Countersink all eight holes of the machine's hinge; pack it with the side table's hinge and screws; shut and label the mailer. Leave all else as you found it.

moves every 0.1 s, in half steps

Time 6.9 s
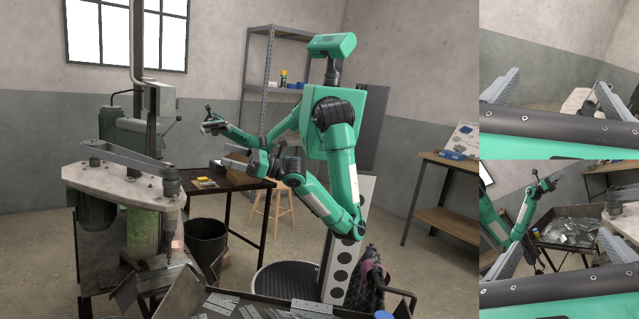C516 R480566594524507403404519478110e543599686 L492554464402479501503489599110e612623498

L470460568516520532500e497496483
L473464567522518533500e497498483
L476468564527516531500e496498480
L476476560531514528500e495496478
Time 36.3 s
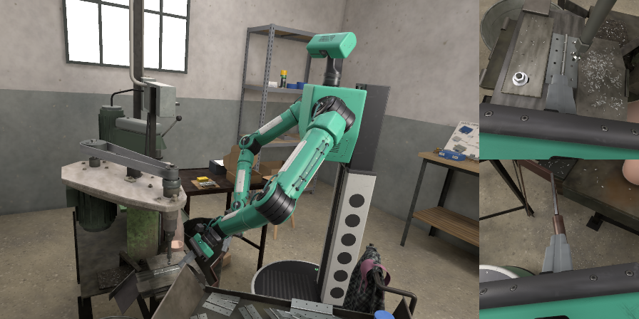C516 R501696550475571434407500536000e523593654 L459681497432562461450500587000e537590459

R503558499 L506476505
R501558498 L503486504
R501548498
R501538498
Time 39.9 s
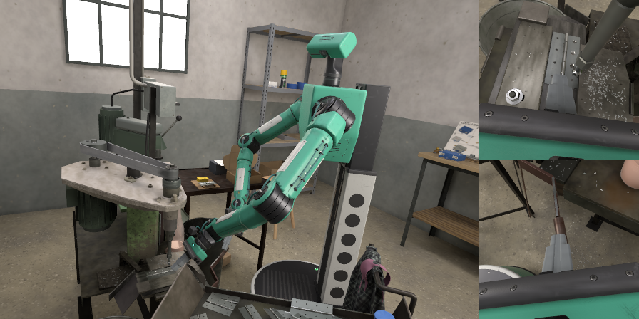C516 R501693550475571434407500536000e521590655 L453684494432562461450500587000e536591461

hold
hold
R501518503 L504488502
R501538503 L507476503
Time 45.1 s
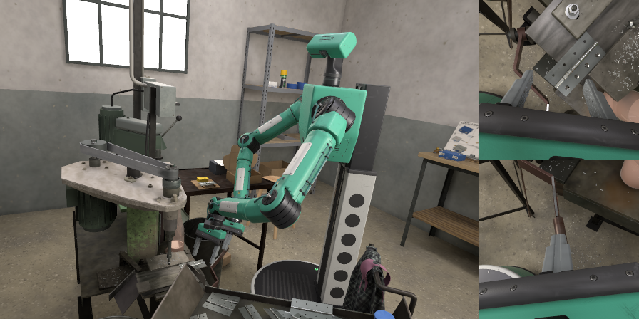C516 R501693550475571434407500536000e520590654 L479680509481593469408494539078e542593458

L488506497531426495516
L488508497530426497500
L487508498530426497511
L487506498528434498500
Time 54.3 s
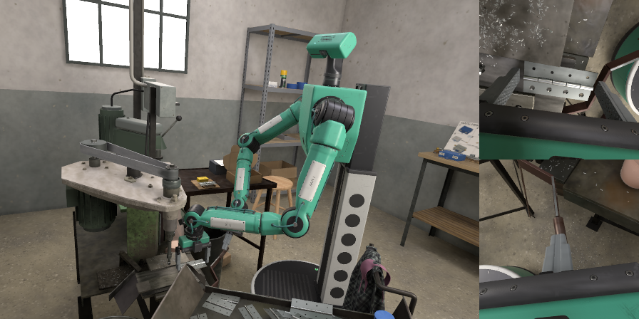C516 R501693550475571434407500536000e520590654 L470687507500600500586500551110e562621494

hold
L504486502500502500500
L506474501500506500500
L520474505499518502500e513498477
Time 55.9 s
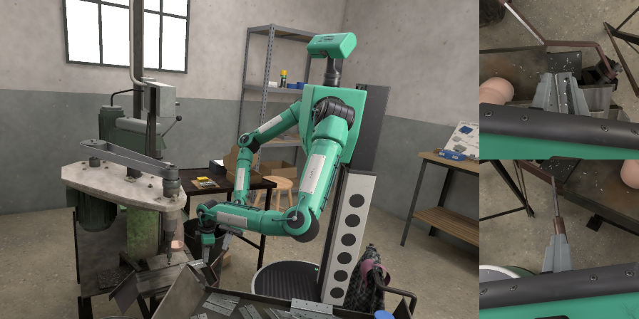C516 R501693550475571434407500536000e520590654 L482682511500600500517500401020e560607465

L505498503500606500490
L505498503500606500500
L505496503498608499497
L504496502494606499500
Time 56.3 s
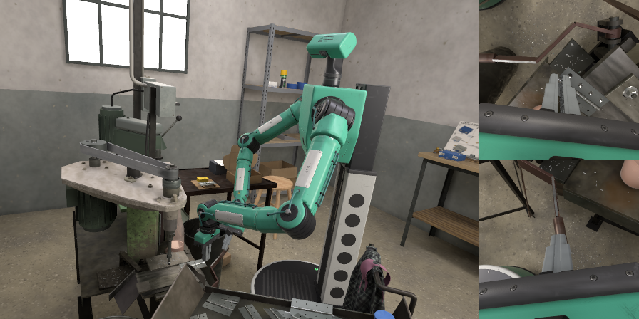C516 R501693550475571434407500536000e520590654 L483682511501600499443500418005e554601459

L506498501487606498495
L507498499479604499500
L505496498473604501500
L505496498468602502500
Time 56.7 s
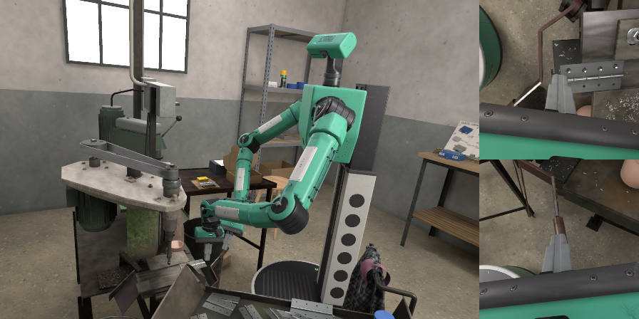C516 R501693550475571434407500536000e520590654 L483682511498599488404495472000e547596458

L505496498463600504500
L504496500456598508500
L502494501454592513500
L501494503450582525500
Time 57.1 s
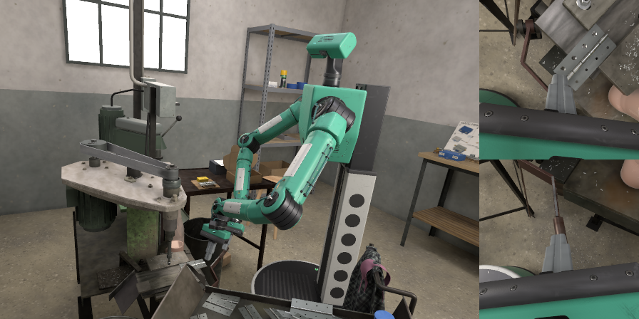C516 R501693550475571434407500536000e520590654 L484681511478592468411495545000e542593458

L499494502451572539500
L500494504457560544500
L499496506466546539500
L496504503480526524500e498508513
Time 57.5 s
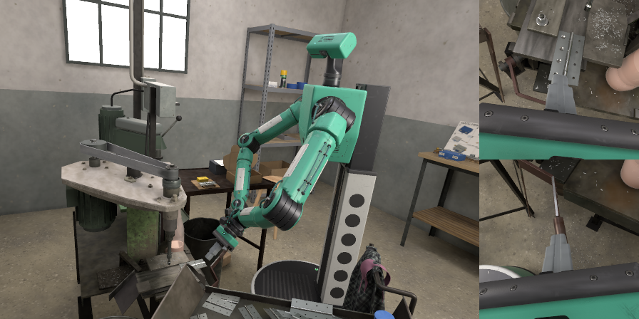C516 R501693550475571434407500536000e520590654 L484680511436566460447499585000e543595459

L494512499493508510500
L493514497
L496514498
L486506491500500500500
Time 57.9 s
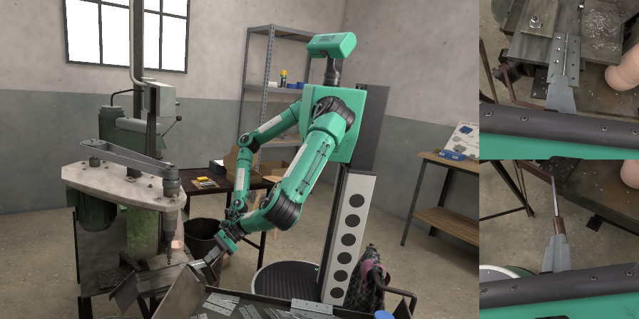C516 R501693550475571434407500536000e521590654 L482684511432562461450500587000e543596461

L472500484
L465498481
L467498482
L469498481
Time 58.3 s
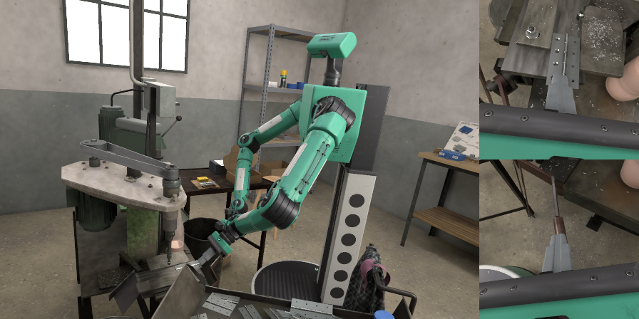C516 R501693550475571434407500536000e520590654 L476684507432562461450500587000e541594461

L473498483
L477498487
L483498490
L489498495
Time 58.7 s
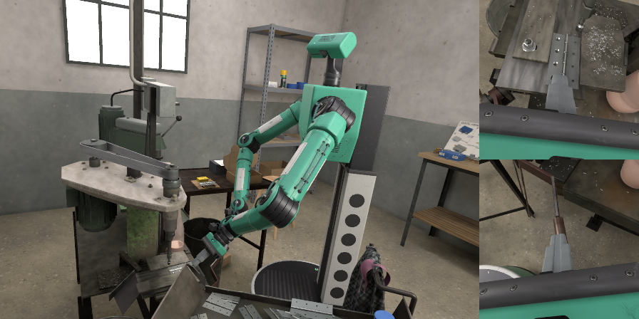C516 R501693550475571434407500536000e521590654 L471684504432562461450500587000e540593460

L493498497
hold
hold
hold
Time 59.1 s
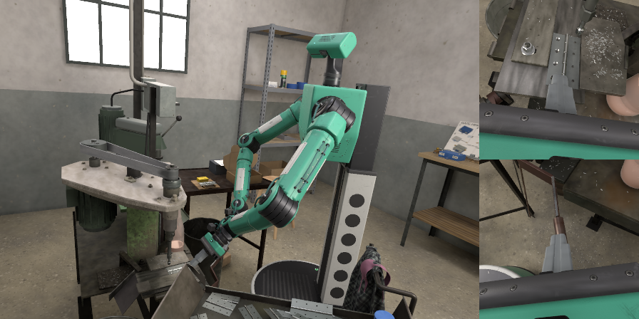C516 R501693550475571434407500536000e521590654 L469684503432562461450500587000e540593460

hold
L500498500
L498498499
hold
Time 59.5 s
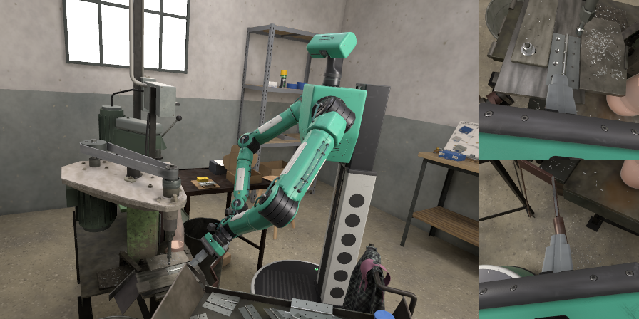C516 R501693550475571434407500536000e520590654 L469684503432562461450500587000e540593460

R502502501
R502518501 L504488502
R502534501 L505476503
R502548501 L506470505
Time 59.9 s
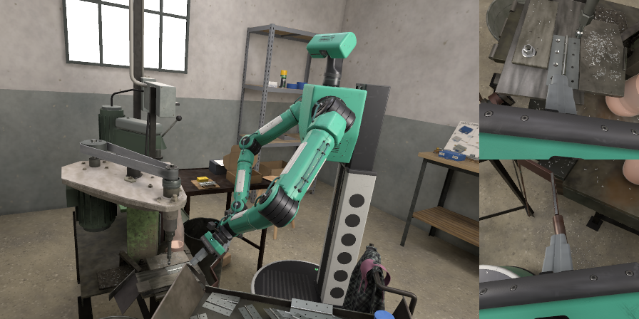C516 R501696550475570434407500536000e523593654 L470681503432562461450500587000e540592459

R501558498 L506474505
R501558498
R501548498 L502494501
R501536498
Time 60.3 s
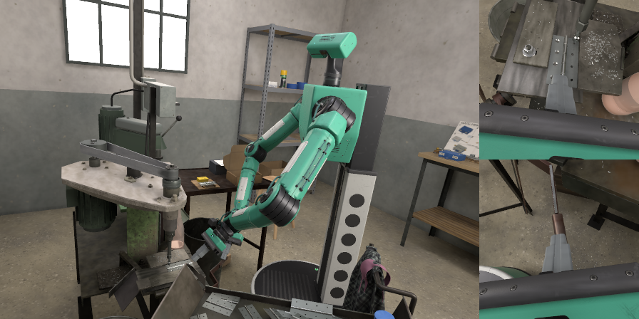C516 R500705549475570433407500536000e531602650 L470678504432562461450500587000e540591458

R503530499
R501528498 L502498501
R503528499
R501530498
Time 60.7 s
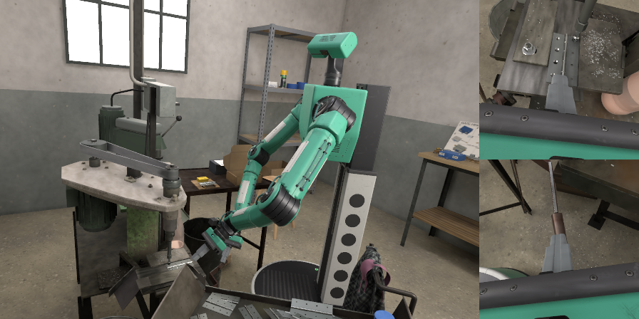C516 R500709549474570433407500536000e535605648 L471678504432562461450500587000e540591458

R501532498
hold
hold
hold
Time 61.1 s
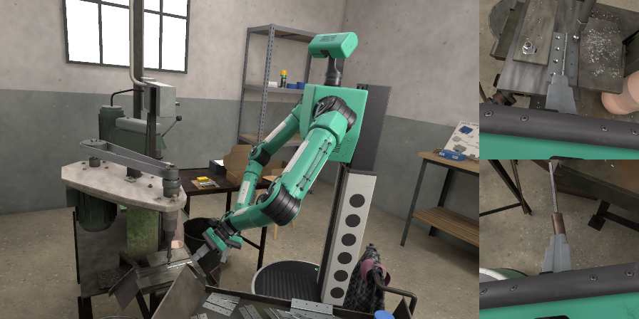C516 R500709549474569433407500536000e535605648 L471678504432562461450500587000e540591458

hold
hold
hold
hold
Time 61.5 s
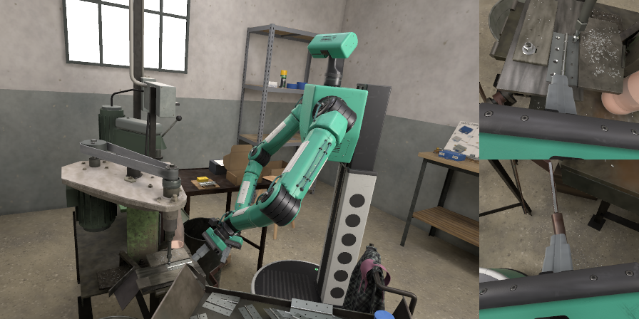C516 R500709549474569433407500536000e535605648 L471678504432562461450500587000e540591458

L496500498
hold
hold
L500500500
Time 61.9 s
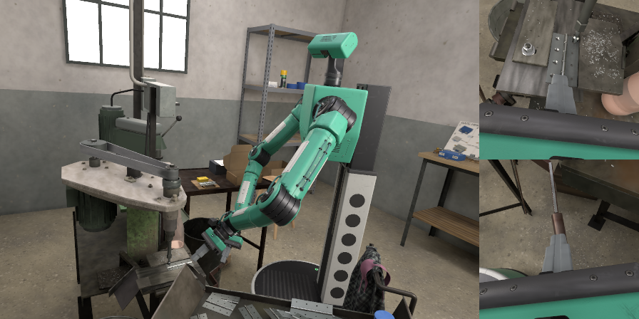C516 R500709549474569433407500536000e535605648 L470678504432562461450500587000e540591458

hold
R502532496
R501528498
R503516499
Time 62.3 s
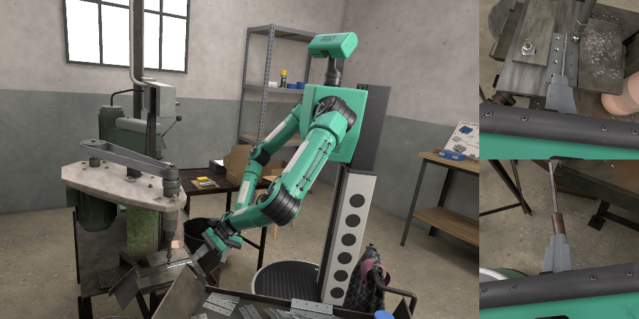C516 R500709549474569433407500536000e535605648 L470678504432562461450500587000e540591458

R503498504 L500502500
R502474505 L504506502
R503452508 L507510503
R502442505 L505516503
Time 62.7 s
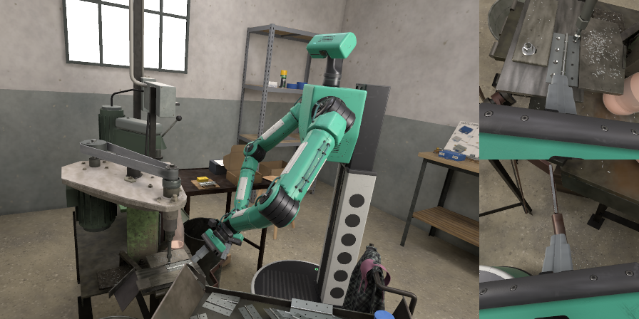C516 R500703550474570434407500536000e528599651 L470680504432562461450500587000e540592458

R501446503 L501520503
R502454501 L499518502
R500468500e482478509 L493512497e491502509
R500486500 L482504491e487496505
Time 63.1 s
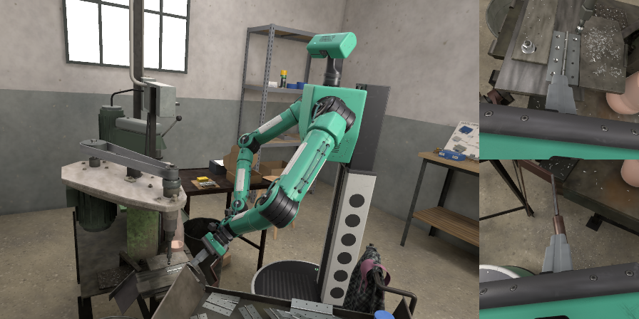C516 R501693550475571434407500536000e520590654 L470684504432562461450500587000e540593460

L476498486
L476498486
L481498489
L487498494
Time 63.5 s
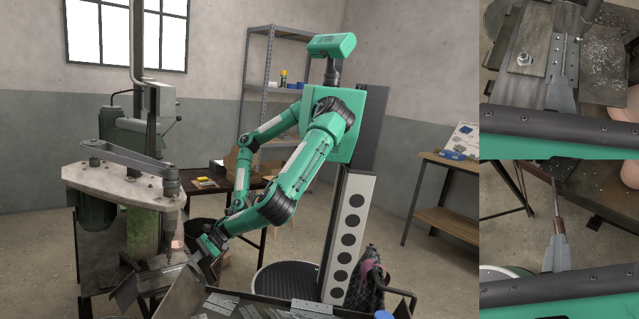C516 R501693550475571434407500536000e520590654 L465684501432562461450500587000e538592460

L493498497
hold
hold
hold
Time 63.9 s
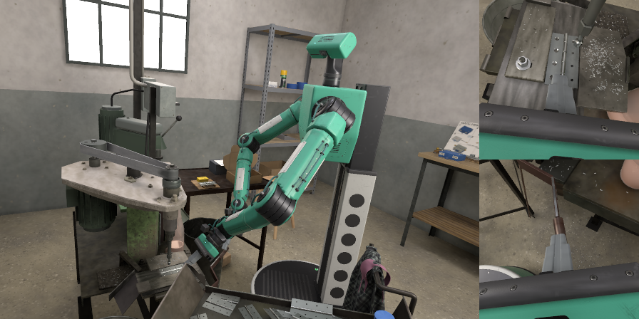C516 R501693550475571434407500536000e520590654 L464684500432562461450500587000e538592460

hold
hold
L504498502
hold
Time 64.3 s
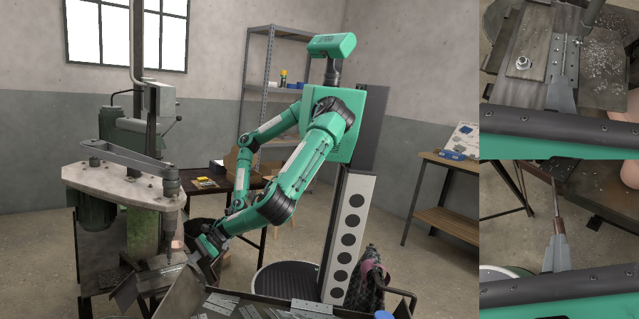C516 R501693550475571434407500536000e520590654 L464684500432562461450500587000e538592460

hold
hold
hold
R502518501 L505488504
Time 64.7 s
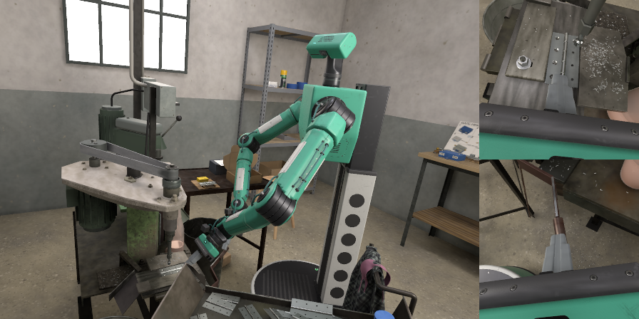C516 R501693550475571434407500536000e520590654 L464684500432562461450500587000e538592460

R502538501 L506476505
R504550502 L507470503
R503558499 L507474503
R503558499 L504486502
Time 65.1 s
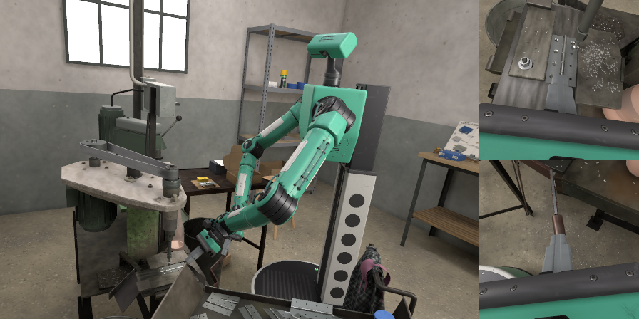C516 R500701550474570433407500536000e527598652 L465679501432562461450500587000e538590458

R504548497
R503538499
R503530499 L502498501
R503528499
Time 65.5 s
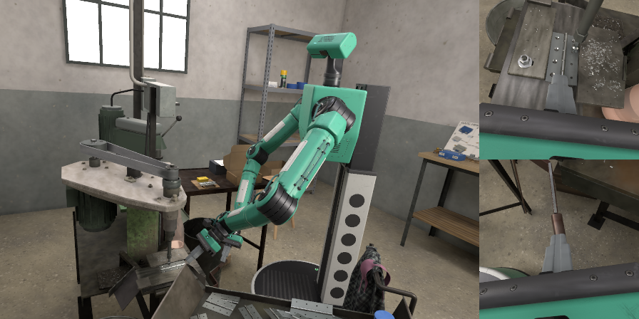C516 R500709549474570433407500536000e533604649 L465678501432562461450500587000e538590458

R504528497
R504528497
R503528499
hold
